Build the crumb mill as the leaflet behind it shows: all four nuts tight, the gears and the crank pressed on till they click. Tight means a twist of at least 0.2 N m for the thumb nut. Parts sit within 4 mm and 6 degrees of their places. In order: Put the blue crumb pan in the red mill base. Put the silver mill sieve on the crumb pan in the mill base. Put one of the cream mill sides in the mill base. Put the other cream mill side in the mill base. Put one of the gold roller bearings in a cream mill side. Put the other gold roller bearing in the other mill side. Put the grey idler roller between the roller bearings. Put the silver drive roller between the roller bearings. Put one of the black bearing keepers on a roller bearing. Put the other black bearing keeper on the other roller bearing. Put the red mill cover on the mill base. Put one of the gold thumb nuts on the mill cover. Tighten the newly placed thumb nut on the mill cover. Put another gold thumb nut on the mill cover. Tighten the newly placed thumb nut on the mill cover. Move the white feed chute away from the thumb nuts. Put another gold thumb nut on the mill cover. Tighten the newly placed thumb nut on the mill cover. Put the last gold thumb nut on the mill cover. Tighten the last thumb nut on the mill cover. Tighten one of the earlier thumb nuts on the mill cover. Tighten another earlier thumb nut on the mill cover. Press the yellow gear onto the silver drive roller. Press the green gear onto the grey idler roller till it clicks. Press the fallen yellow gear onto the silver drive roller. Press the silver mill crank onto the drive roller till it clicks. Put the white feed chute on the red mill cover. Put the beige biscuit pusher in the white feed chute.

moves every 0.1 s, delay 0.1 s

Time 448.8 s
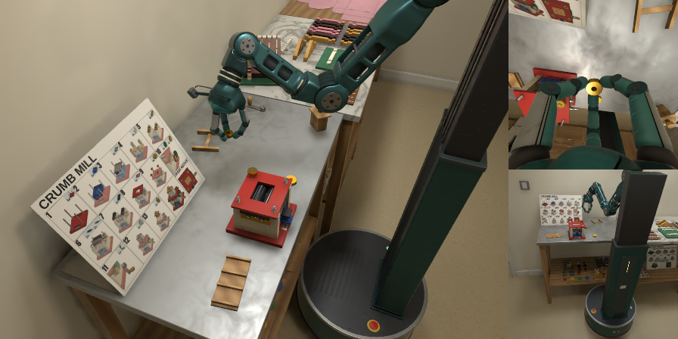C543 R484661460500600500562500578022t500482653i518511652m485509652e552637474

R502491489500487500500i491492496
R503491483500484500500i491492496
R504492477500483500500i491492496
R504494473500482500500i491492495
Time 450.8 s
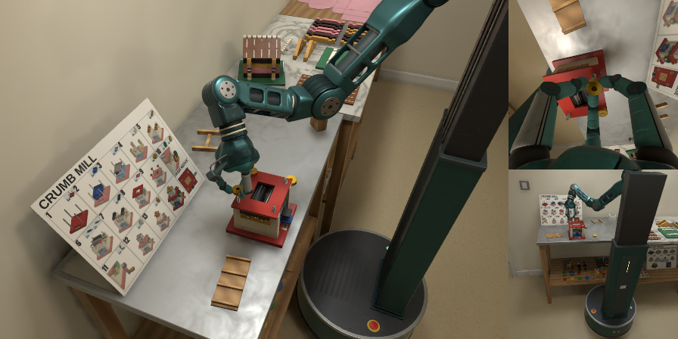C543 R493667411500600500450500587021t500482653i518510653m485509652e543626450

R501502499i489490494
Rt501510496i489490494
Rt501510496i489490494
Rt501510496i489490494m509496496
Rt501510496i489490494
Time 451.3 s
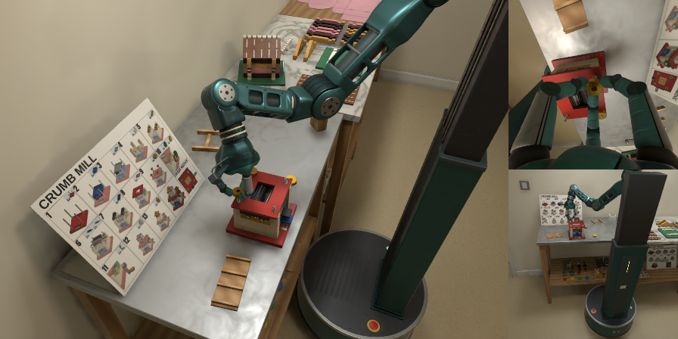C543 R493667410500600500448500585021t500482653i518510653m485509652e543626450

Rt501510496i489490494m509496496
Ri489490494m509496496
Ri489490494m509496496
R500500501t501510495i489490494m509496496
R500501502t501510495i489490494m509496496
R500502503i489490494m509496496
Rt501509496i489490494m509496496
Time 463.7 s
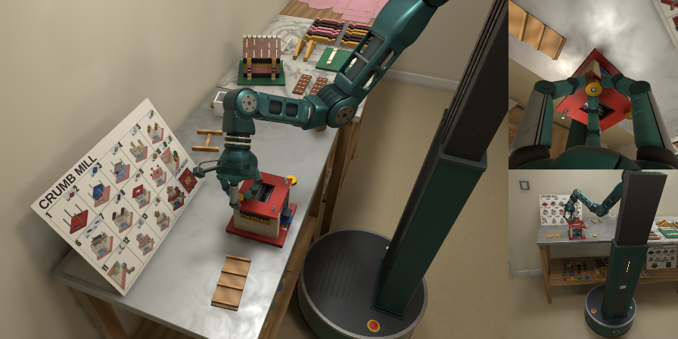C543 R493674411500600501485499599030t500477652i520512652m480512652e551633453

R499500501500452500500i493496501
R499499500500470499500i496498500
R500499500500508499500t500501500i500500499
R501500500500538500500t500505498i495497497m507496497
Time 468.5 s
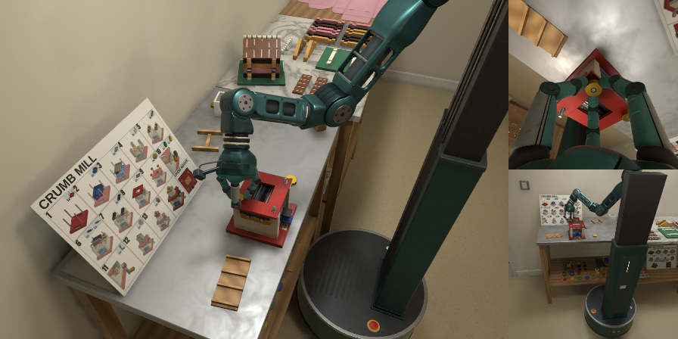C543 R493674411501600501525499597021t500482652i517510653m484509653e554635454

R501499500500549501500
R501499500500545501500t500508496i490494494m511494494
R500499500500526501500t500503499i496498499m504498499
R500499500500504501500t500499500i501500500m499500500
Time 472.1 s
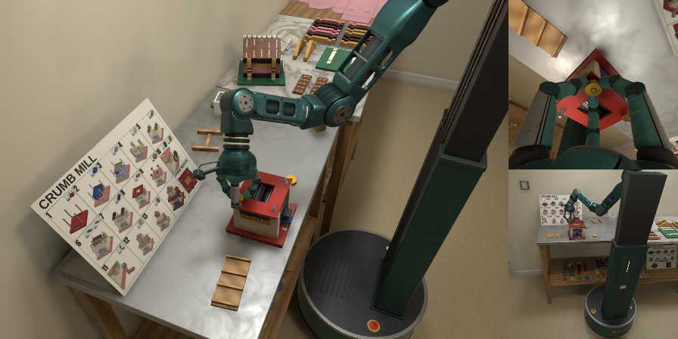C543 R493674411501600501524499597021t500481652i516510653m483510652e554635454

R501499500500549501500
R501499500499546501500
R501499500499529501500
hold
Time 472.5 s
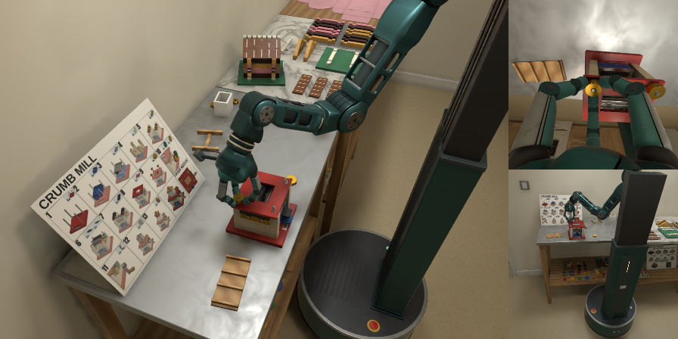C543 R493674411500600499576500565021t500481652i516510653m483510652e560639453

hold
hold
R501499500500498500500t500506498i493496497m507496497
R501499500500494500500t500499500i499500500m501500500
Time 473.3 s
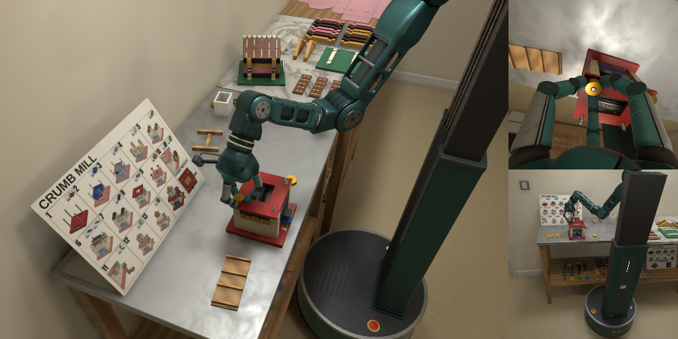C543 R493674411500600501538499593026t500479653i519511653m482510653e557637454

R499500500499452499500t500495499i504502499m496502500
R499500500500452500500t500504499i496498499m503498500
R499499501500452500500i495497500
R500499500500458500500t500505500i495497500
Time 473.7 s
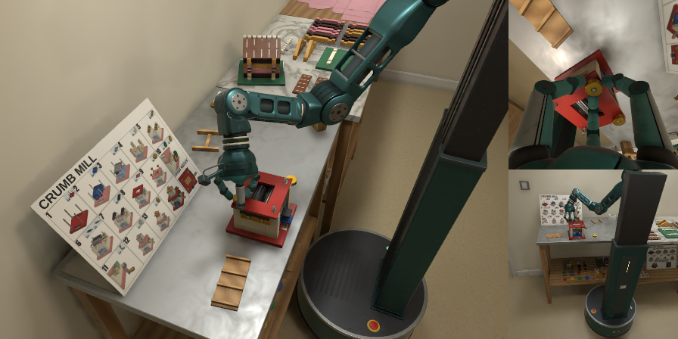C543 R493674411500600501466499594025t500480652i518511653m482510653e547630452

R500500500500492500500t500499500i500500499m505497499
R500500500500529500500t500504498i494497497m506497497
R501500500500546500500t500508496i489494494m510494494
R501499500499549500500t500511495i486492493m513492493
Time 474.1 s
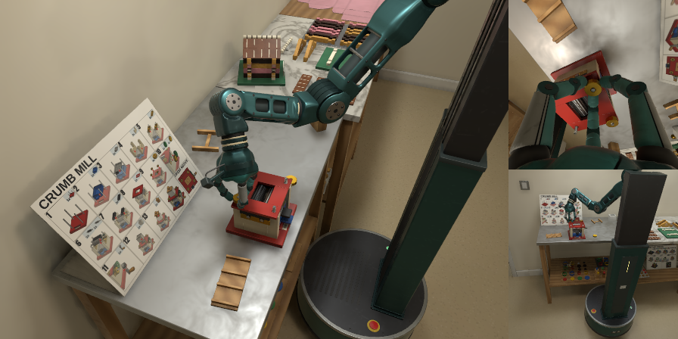C543 R493674411500600501488499599022t500480652i517510652m484509652e550632453

R500499500499549500500t500511495
R500499500500549501500
R501499500500549501500
R501499500500545501500t500508496i490494495m509494495
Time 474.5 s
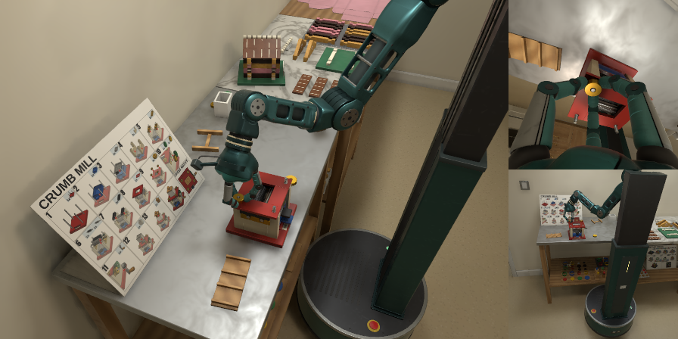C543 R493674411501600500558500581021t500481652i516509652m485509652e559638454

R500499500500526501500t500503499i497498499m503498499
R500499500500503501500t500499500i501500500m499500500
R500499500501481500500t500499500m499501500
R500499500501464500500t500498500i501501500m498501500
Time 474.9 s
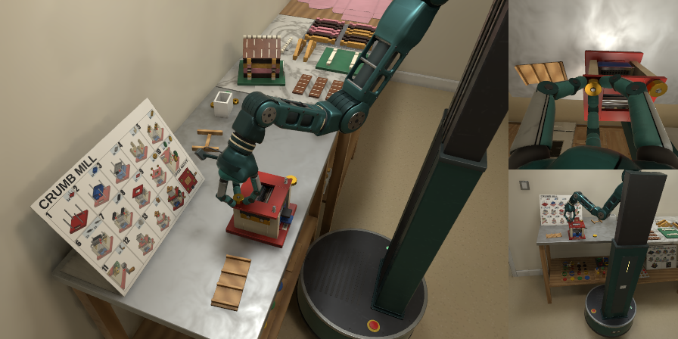C543 R493674411500600500566500575024t500479652i518510653m483510653e560638453

R500500500500455500500t500498500i502501500m498501500
R500500500500452499500t500497500i503502500m497502500
R499500500500451499500
R499500500499451500500t500503500i497498500m503498500
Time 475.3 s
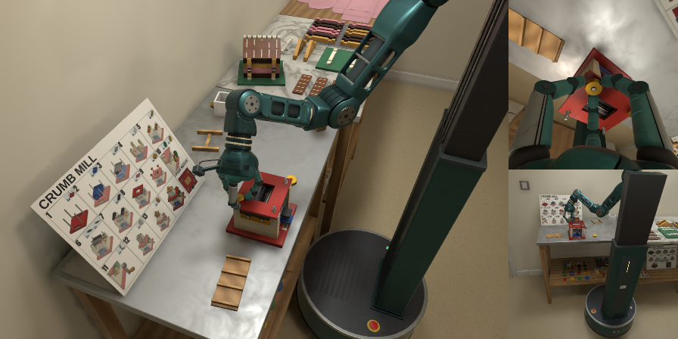C543 R493674411500600501502499600031t500476652i521512653m480511652e552634453

R500500500499452500500t500505500i495497500
R500499500500459500500m505497500
R500499500500492499500t500505500i499500500m505497500
R500500500500528499500t500502499i496497498m504498498
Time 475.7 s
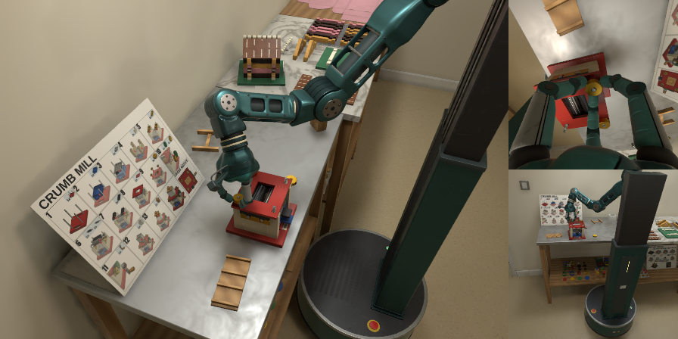C543 R493674411500600500456500590024t500480653i518511653m483510654e545628451

R500500500500546500500t500505497i490495495m509495495
R500500500500549501500t500508496i488493494m511494493
R500500500500549501500t500509496i487493494m512493494
R500499500500549501500t500510496i486492493m513493493
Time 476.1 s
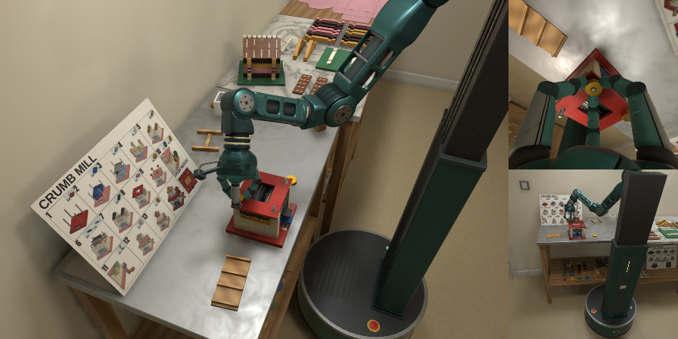C543 R493674411501600500525499597021t500481652i517510652m485509652e555636454

R500499500500549501500
R500499500500545501500t500508497i490494495m510494495
R500499500500526500500t500502499i497498499m504498499
R500499500500503500500t500499500i501500500m499500500
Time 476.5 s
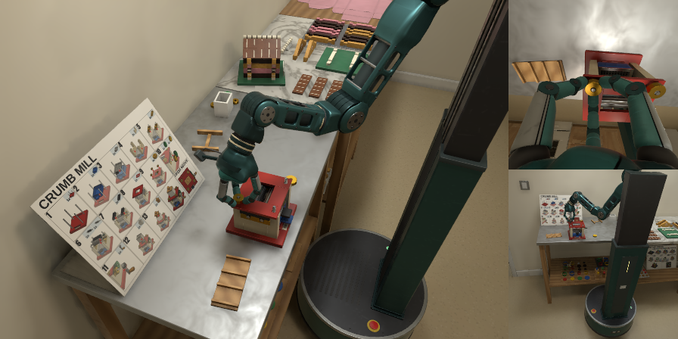C543 R493674411500600500575500566022t500481652i517510653m484509653e560638453

R500499500500481500500t500498500i501501500m499501500
R501500501500464500500t500498500i501501500m498501500
R500500501500455500500t500498499i502501499m498501499
R500500500500452500500t500496499i503502499m497502499
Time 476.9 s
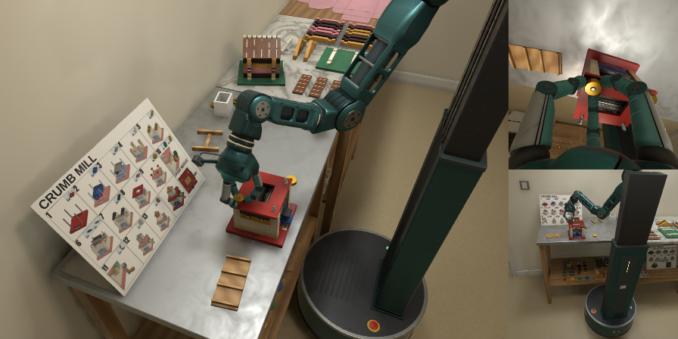C543 R493674411500600501538499592027t500478652i519511653m482510653e557637454

R500500500500451500500t500497500m497502500
R500500500500451499500t500502501i497498500m502499500
R499500500500452499500t500509501i494497501
R499499500499459499500t500510500i495497500m504498500
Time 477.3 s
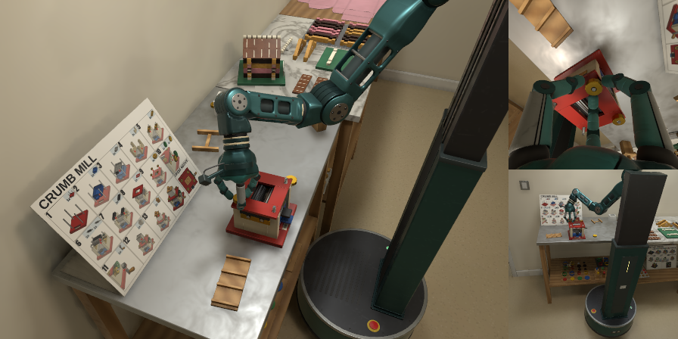C543 R493674411500600501466499594026t500479653i519511653m482510652e547630452

R500499500499492500500t500505500i500500499m504498500
R500500500500528500500t500503498i495497497m503498498
R500500501500546500500t500506496i490494495m509495495
R500500501500549500500t500511494i485492493m513493492
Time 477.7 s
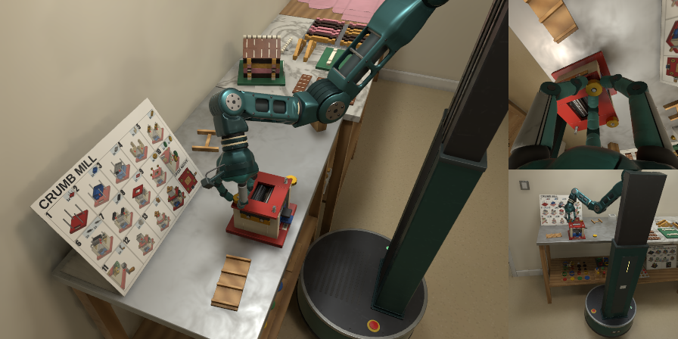C543 R493674411500600500497500600022t500481653i517510652m484509652e550632453

R500500500500549500500t500512494i485491493m513493493
R501499500500549500500
R501499501500549501500t500511495
R501499501500545501500t500508497i489494496m509495496
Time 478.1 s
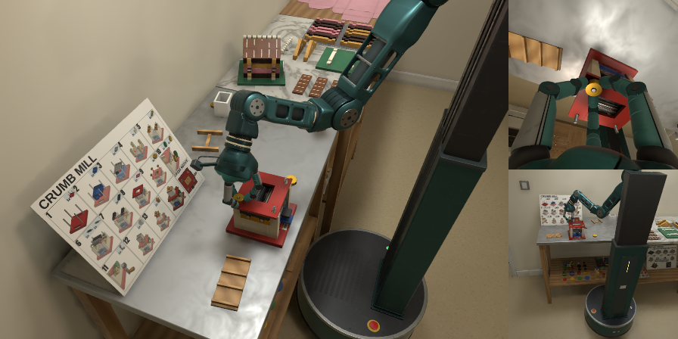C543 R493674411501600500558500582021t500482652i517510652m484509651e558638454

R501499500500527501500t500503499i496498499m503498499
R501499500500504501500t500499500i501500500m499500500
R501499501501481500500m499501500
R501500501501464500500t500499499i501501499m498501499
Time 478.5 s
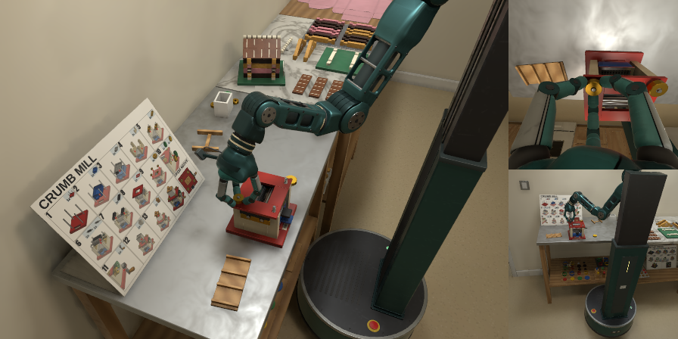C543 R493674411500600500561499580025t500479653i518511653m482510652e560638453

R500500500500455500500t500499499i502501499
R500500500500452500500t500497499i503502499m497501500
R499499500500451500500
R499500500500451499500t500502500i498499500m500500501
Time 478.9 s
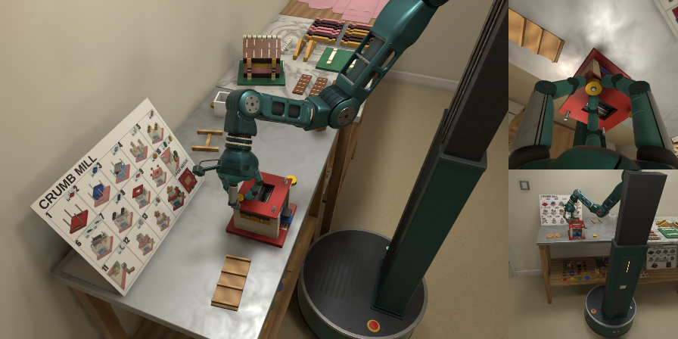C543 R493674411500600501493499600031t500476652i521512652m480511651e552634453

R499500500500452499500t500506501i493496501m505497501
R500499500499459500500t500502500i499499500m501500500
R500499500499492500500t500503499i496498498m505497498
R500500500500528500500t500506496i491495494m509495495
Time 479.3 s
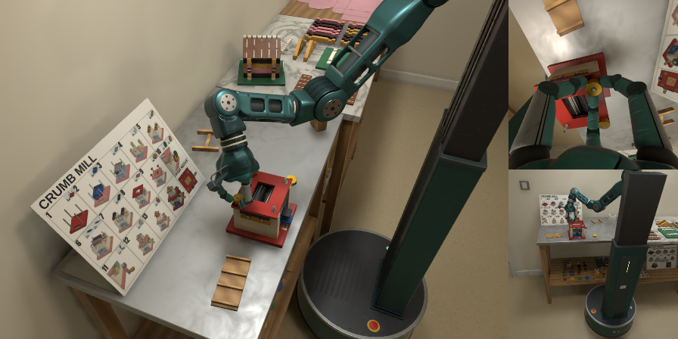C543 R493674411500600500462500592024t500480652i518510652m483510652e545628452

R501500500500546500500t500507497i490494495m511494495
R501499500500549500500t500505497i493496496m508495496
R501499500500549500500t500506497i491495496m509495496
R501499500500549500500t500507497i490494495m510494495
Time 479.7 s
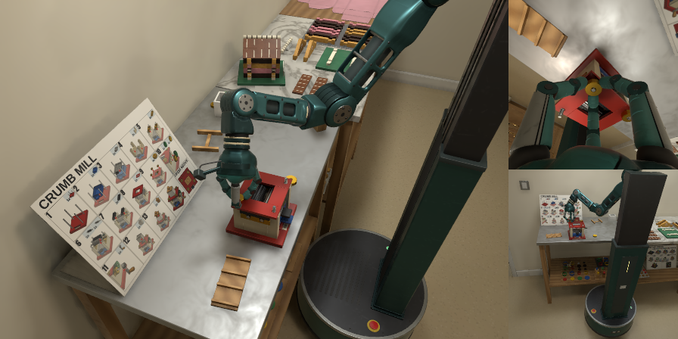C543 R493674411501600500533499594022t500481651i517510651m484509651e554636454

R501499500500549501500t500508497
R501499500500546501500
R501498500500529501500i490494495
hold
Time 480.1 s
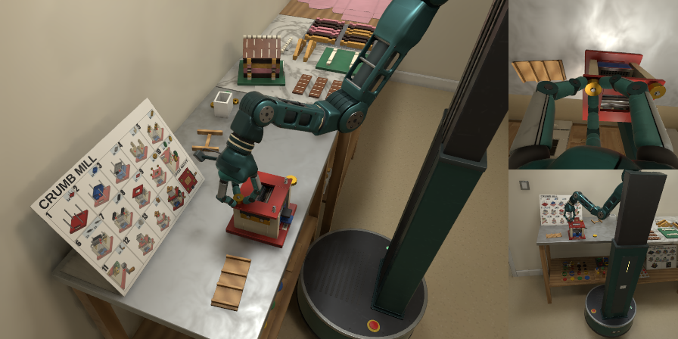C543 R493674411501600500575500566022t500481651i517510651m484509651e560638453

R500499500500502501500
hold
Rt500504498i494496497m506496497
hold
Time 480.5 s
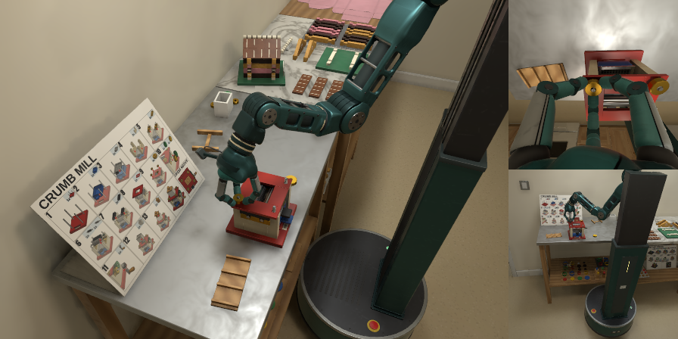C543 R493674411500600500576500564022t500481651i517510651m484509651e561639453

hold
R501498500
hold
R501498500
Rt500506498i493495497m508495496
Ri494495497m507495497
Rt500507497i492494496m508495496
R501498500500499500500t500503498i496497498m504497498
R500498500500497500500t500499500i500500499m500500499
R500499500500487500500i501500500m499501500
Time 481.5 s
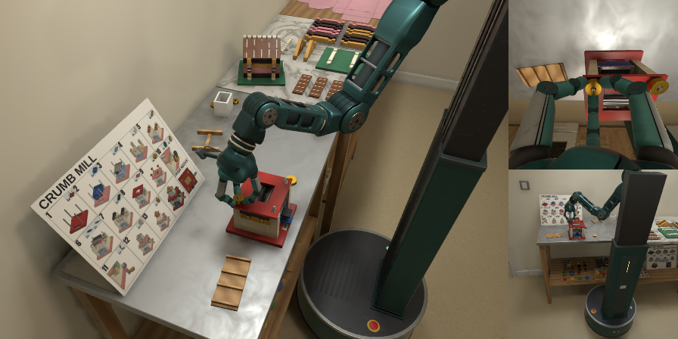C543 R493674410500600500573500568024t500480651i518511651m483510651e561639453

R500499501500471500500t500498500i501501500m499501500
R500500501501459500500t500497500i501501500m498501500
R499500500500454500500t500498500
R499501500500452499500
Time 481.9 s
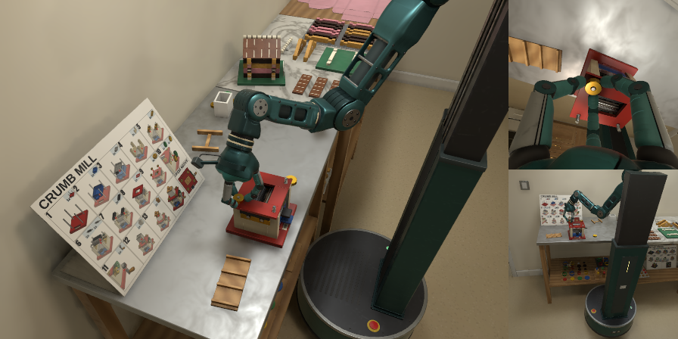C543 R493674411500600500530500596028t500477652i519511651m481511651e555636454

R499500501500451499500m499501500
R500500500500451500500t500504501i497498501m502499501
R500500500500452500500t500508501i493496501
Rt500504501i497498501m503498501
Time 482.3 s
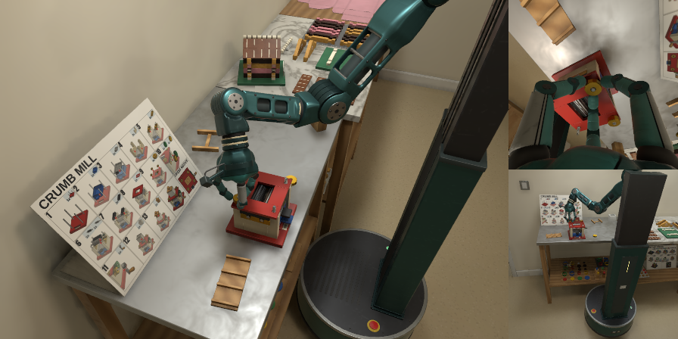C543 R493674411499600501458499591025t500480653i518510653m482510652e546629451

R500499500499512499500t500500499i501500500m504498500
R500500501500540500500t500504498i495497498m504497498
R501500501500549500500t500509496i490494495m509495495
R501499500500549500500t500513494i485491492m513493492
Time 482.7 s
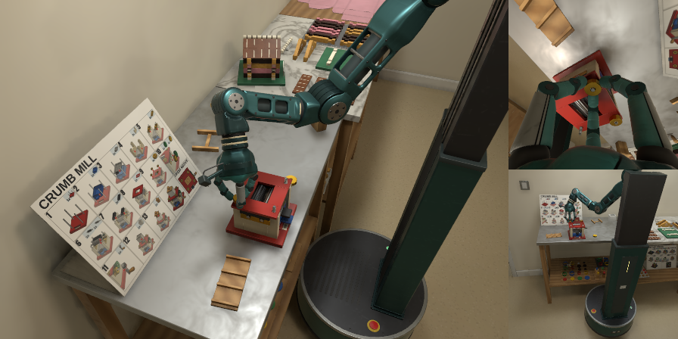C543 R493674411501600500507500600022t500481653i517510653m484509652e551633453

R500500500500548500500t500513494
R500499500500549501500m512493494
R501499500500549501500t500512495
R501499500500537501500t500506498i493496497m506496497
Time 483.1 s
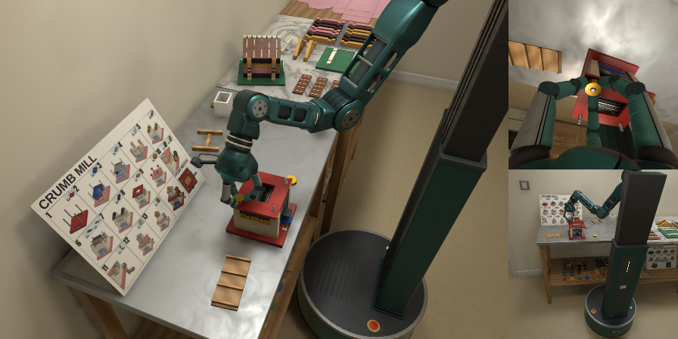C543 R493674411501600500565499576021t500481652i516509652m484509652e559638453

R500499500500515501500t500500499i499500500m500500499
R500499500500491501500t500499500i501500500m499501500
R500499500500471500500t500499500i501501500m499501500
R500499500501459500500t500498500i502501500m498501500
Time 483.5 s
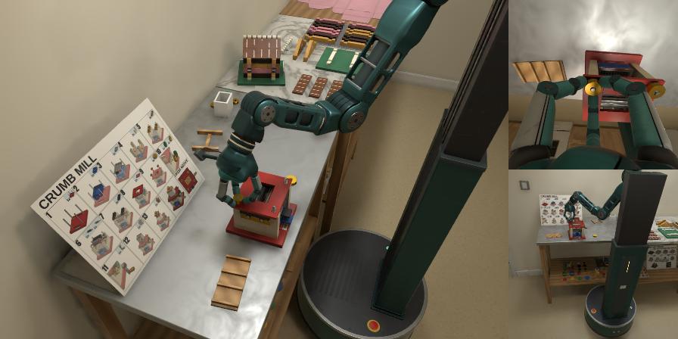C543 R493674411500600500554500584025t500479653i518511653m482510652e559638453

R500500500500453500500t500498500m498501500
R500500500500452499500t500496499i503502499m497502499
R499500500500452499500t500497500m498501500
R499500500500451500500t500505500i495497500m503498501
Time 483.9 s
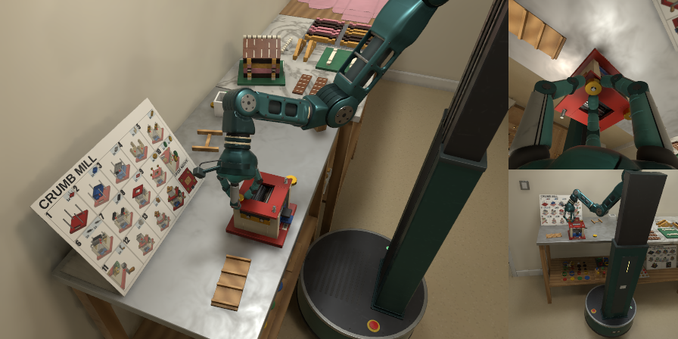C543 R493674411500600501484499599032t500475652i521512652m479512652e550633453

R500500500500451500500t500507500i496498500m507496501
R500499500499474499500t500505500i496498500m504498500
R500499500499513499500t500500499i499500500m502499500
R500500500500539500500t500504498i494497497m506497497
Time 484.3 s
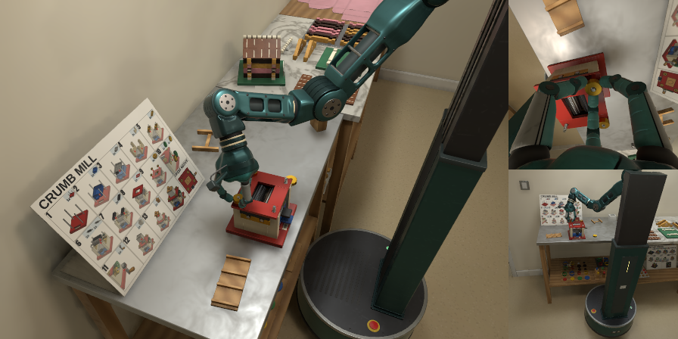C543 R493674411500600500470500596024t500480652i518510653m482510653e546629452

R501500500500548500500t500508497i490495496m510494495
R501500500500549500500t500510496i488493494m513493493
R500499500500549500500t500511496i487492494m513492493
R500499500500549501500t500511495i486492493
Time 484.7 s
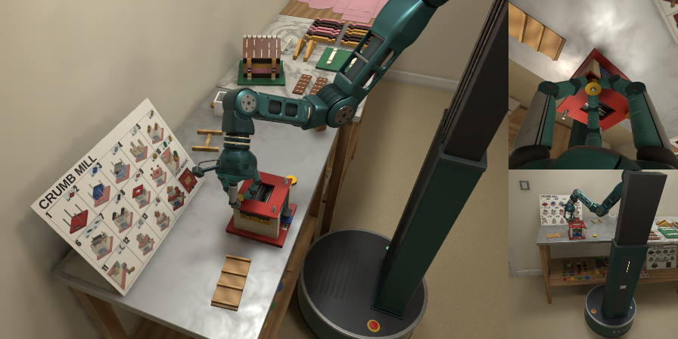C543 R493674411501600500534499594021t500481652i516509652m484509652e555636454

R501499500500549501500
R501499500500537501500t500505498i493496497m507496497
R500499500500515501500t500499500i500500501m500500501
R500499500501491500500i501500500m499500500
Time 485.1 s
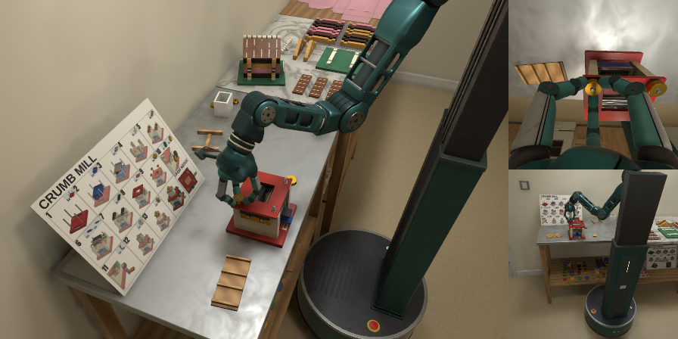C543 R493674411500600500574500568024t500480653i517510653m483510653e560639453

R500500500501471500500t500498500i501501500m499501500
R500500500500459500500t500498500i502501499m498501499
R500500500500453500500t500498499i502501499m498501499
R500500500500452500500t500497499i503502499m497502499
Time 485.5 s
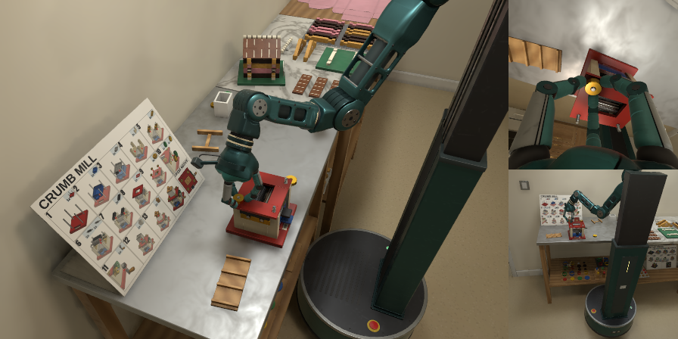C543 R493674411500600501529499596027t500478652i519511652m481511652e555636454

R500500500500452499500t500498500m497502500
R499500500500451499500t500503500i496498500m503498500
R499500500499451500500t500509501m503498501
R500499500499474500500t500504500i496498500m504498500
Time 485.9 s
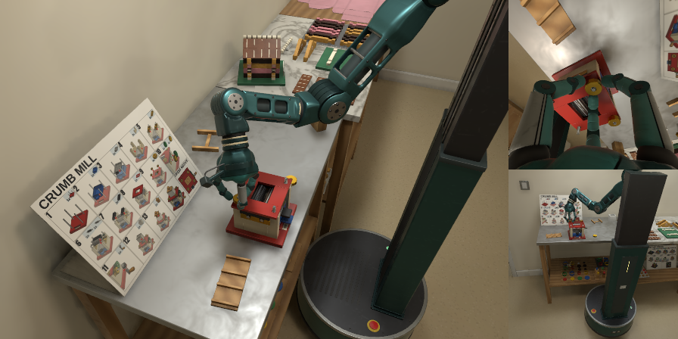C543 R493674411500600500457500590025t500480652i518510652m482511652e546629452

R500499500500513499500t500499500i501500500m504498500
R500500501500539500500t500503498i496498498m505497498
R501500501500548500500t500508497i491495496m509495495
R501499500500549500500t500512495i486492493m513492492
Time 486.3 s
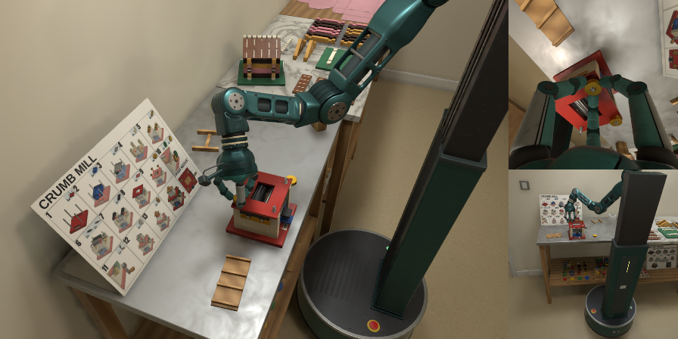C543 R493674411501600500507500600022t500480652i517510652m484509652e551633453

R500500499500549500500t500512495
R500499500500549501500m512493494
R500499500500549501500
R500499500500536501500t500506498i494496497m506496497
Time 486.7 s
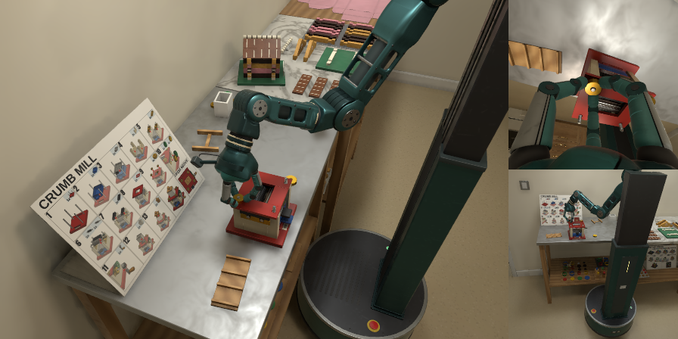C543 R493674411501600500565499576021t500481652i516509652m484509652e559638453

Rt500500499i500500501m501500500
R500499500500492501500t500499500i501501500m499500500
R500499500500471500500t500499500i501501500m499501500
R500500500501458500500t500498500i501501499m498501499
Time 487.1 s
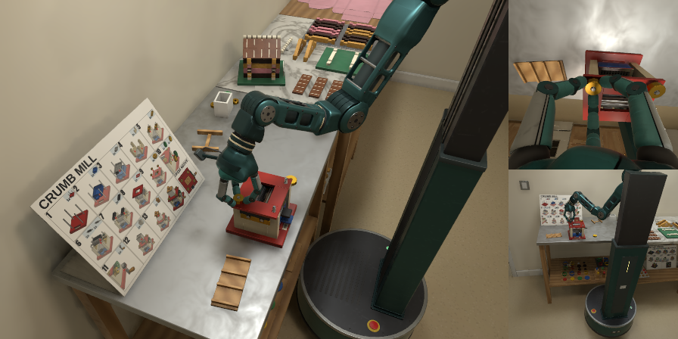C543 R493674411500600500560500580025t500479653i518510652m483510652e559638453

R500500500500453500500t500498499i502501499m498501499
R500500500500452499500t500497500i503501500m497502500
R499500500500452499500t500498500i502501500m498501500
R499500500500452500500t500504501i497498501m502499501
